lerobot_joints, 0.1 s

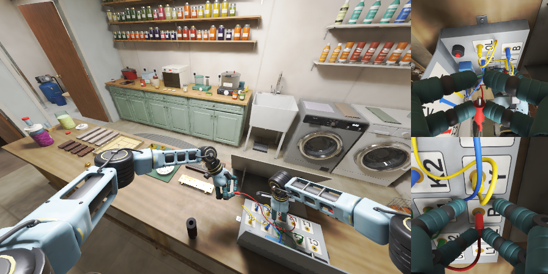R joints 77 24 -111 67 -102 72 -124, 532 -200 72, 1 -24 -97, 100 -9 3, 27, tips 19 -22 131, 19 22 131, -19 9 128, -19 -9 127. L joints 73 31 -93 78 -66 58 21, 494 19 174, -14 -59 -80, 97 -23 0, 4, tips 19 11 109, 19 -10 109, -19 -11 110, -19 11 110. Torso joints 872. Base. Camera 138 27 729, 77 25 -59, 30 -95 0
{"right_j1.pos": 77.0, "right_j2.pos": 23.6, "right_j3.pos": -110.5, "right_j4.pos": 67.5, "right_j5.pos": -102.1, "right_j6.pos": 71.8, "right_j7.pos": -124.3, "right_grip.pos": 24, "right_thumb_x.pos": 18.5, "right_thumb_y.pos": -21.7, "right_thumb_z.pos": 131.2, "right_index_x.pos": 18.6, "right_index_y.pos": 21.8, "right_index_z.pos": 131.3, "right_middle_x.pos": -18.6, "right_middle_y.pos": 9.2, "right_middle_z.pos": 127.5, "right_ring_x.pos": -18.6, "right_ring_y.pos": -8.6, "right_ring_z.pos": 127.1, "left_j1.pos": 73.5, "left_j2.pos": 30.7, "left_j3.pos": -92.8, "left_j4.pos": 77.9, "left_j5.pos": -66.3, "left_j6.pos": 58.0, "left_j7.pos": 21.2, "left_grip.pos": 4, "left_thumb_x.pos": 18.6, "left_thumb_y.pos": 10.6, "left_thumb_z.pos": 109.3, "left_index_x.pos": 18.6, "left_index_y.pos": -10.0, "left_index_z.pos": 108.7, "left_middle_x.pos": -18.6, "left_middle_y.pos": -10.7, "left_middle_z.pos": 109.7, "left_ring_x.pos": -18.6, "left_ring_y.pos": 10.8, "left_ring_z.pos": 109.6, "t1.pos": 872.5, "forward.pos": 0.0, "left.pos": 0.0, "turn_left.pos": 0.0}

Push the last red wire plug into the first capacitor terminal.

{"right_j1.pos": 75.8, "right_j2.pos": 23.0, "right_j3.pos": -110.7, "right_j4.pos": 65.8, "right_j5.pos": -102.2, "right_j6.pos": 70.8, "right_j7.pos": -124.9, "right_grip.pos": 24, "right_thumb_x.pos": 18.5, "right_thumb_y.pos": -21.6, "right_thumb_z.pos": 131.3, "right_index_x.pos": 18.6, "right_index_y.pos": 21.8, "right_index_z.pos": 131.3, "right_middle_x.pos": -18.6, "right_middle_y.pos": 2.0, "right_middle_z.pos": 124.4, "right_ring_x.pos": -18.6, "right_ring_y.pos": -1.8, "right_ring_z.pos": 124.1, "left_j1.pos": 73.5, "left_j2.pos": 30.5, "left_j3.pos": -92.7, "left_j4.pos": 77.6, "left_j5.pos": -66.3, "left_j6.pos": 58.1, "left_j7.pos": 21.1, "left_grip.pos": 5, "left_thumb_x.pos": 18.6, "left_thumb_y.pos": 10.6, "left_thumb_z.pos": 109.4, "left_index_x.pos": 18.6, "left_index_y.pos": -10.8, "left_index_z.pos": 109.1, "left_middle_x.pos": -18.6, "left_middle_y.pos": -3.5, "left_middle_z.pos": 105.1, "left_ring_x.pos": -18.6, "left_ring_y.pos": 3.3, "left_ring_z.pos": 104.3, "t1.pos": 872.3, "forward.pos": 0.0, "left.pos": 0.0, "turn_left.pos": 0.0}
